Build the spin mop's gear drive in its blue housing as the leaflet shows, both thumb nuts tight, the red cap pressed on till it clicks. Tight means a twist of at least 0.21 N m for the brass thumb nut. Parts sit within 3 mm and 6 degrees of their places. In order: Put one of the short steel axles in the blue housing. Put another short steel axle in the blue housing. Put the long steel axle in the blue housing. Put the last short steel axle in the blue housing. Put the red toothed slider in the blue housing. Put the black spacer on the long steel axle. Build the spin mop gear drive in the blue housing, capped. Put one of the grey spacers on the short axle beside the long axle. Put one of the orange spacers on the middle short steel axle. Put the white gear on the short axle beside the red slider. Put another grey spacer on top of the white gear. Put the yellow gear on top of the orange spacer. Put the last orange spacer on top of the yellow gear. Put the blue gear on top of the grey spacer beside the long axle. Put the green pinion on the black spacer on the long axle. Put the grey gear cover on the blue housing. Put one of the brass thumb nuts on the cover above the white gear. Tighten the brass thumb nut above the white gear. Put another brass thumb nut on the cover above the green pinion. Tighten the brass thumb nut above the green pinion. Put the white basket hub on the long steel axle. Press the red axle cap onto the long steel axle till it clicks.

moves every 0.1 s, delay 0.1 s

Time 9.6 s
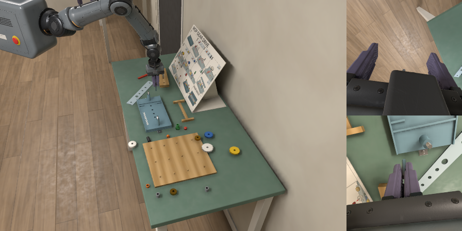C540 R475737594500600500404500472009e445604565 L363671723500600500590500457094e291594701

R485504451e491487489
R489510464
R493516479
R496514491
R500508498
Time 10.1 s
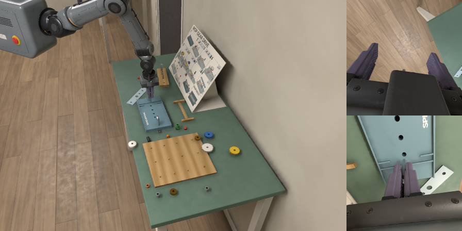C540 R470743578500600500404500472009e444603561 L363671723500600500590500457094e291594701

R501503500
hold
hold
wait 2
Re499502495
Re497505486
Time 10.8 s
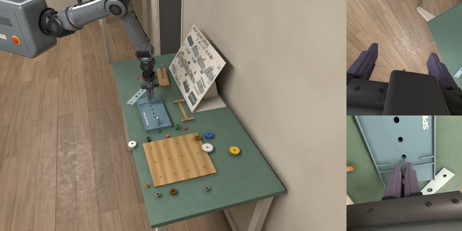C540 R470744577500600500404500472009e444604560 L363671723500600500590500457094e292594701

Re496508480
Re496509480
Re496510481
Re496510481
Re496510483
